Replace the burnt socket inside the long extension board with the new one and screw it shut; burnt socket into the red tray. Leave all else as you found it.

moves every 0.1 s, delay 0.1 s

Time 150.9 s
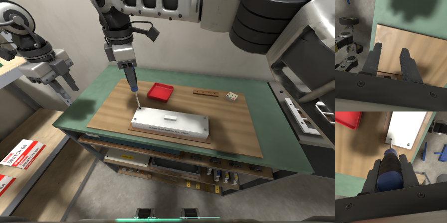C551 R471564336500600500550500413029e535511304 L416573333500600500519500598033e382509270 E500550

R501503500500442500500
R500503500500442500500
R500503501499443500500
R500503501499444500500
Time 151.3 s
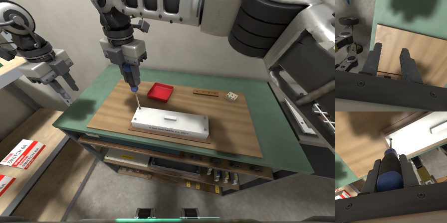C551 R471564336500600500598500479029e536513304 L416573333500600500519500598033e382509270 E500550

R500503501500447500500
R500503500500466500500
R500503500500487500500
hold
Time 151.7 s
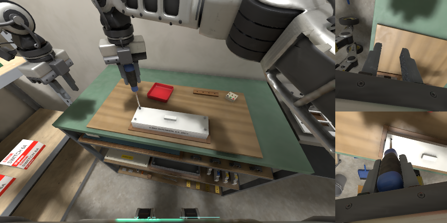C551 R471564336500600501596500528029e536514305 L416573333500600500519500598033e382509270 E500550

hold
R500500500499491500500
R500497500499488500500
R500496500500511500500
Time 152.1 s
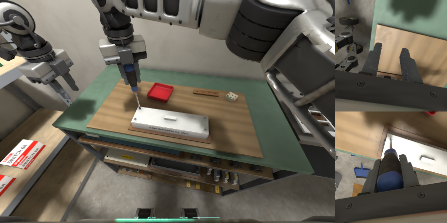C551 R471564336500600500593500537029e536514304 L416573332500600500519500598033e382509270 E500550

R500496499500539500500e500492498
R500498499500553500500
R500499500500555500500
R500500500500556500500
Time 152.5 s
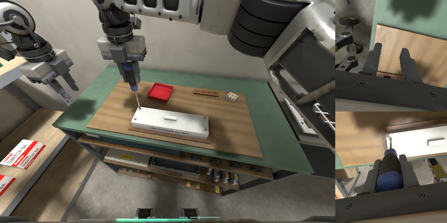C551 R471563336500600500596500471029e536511304 L416573333500600500519500598033e382509270 E500550

R499500500500556500500
R499500500501556500500
R500500500501556500500
R500499500500556500500
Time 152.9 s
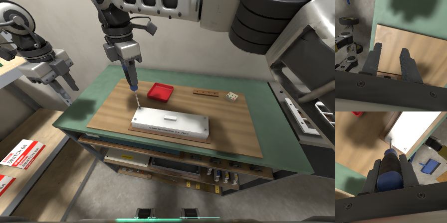C551 R471563336500600500542500409029e536510303 L416573333500600500519500598033e382509270 E500550

R500499500500556500500
R499500500500555500500
R499500500500555501500
R500500501500556500500e499493497
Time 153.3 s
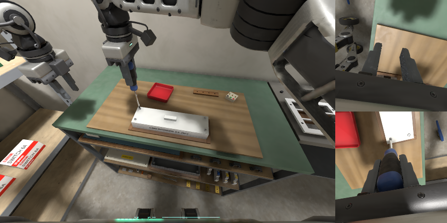C551 R471563336500600500462500407029e535508303 L416573333500600500519500598033e382509270 E500550

R500500501500556500500
R499500500500556500500
R500499500500556500500
R501499500500556500500
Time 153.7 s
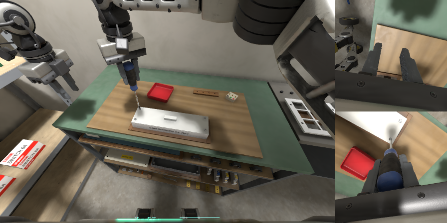C551 R471563336500600500406500466029e534505302 L416573333500600500519500598033e382509270 E500550

R500500500500556500500
R500500501500556500500
R500500501500556500500
R501500500500555500500
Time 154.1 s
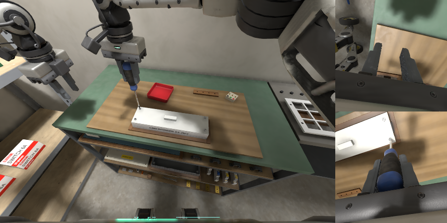C551 R471563337499600500412500547029e534503301 L416573333500600500519500598033e382509270 E500550

R501500500500555499500e496491494
R500499500500556500500
R500500500500554500500
R501503500500541500500
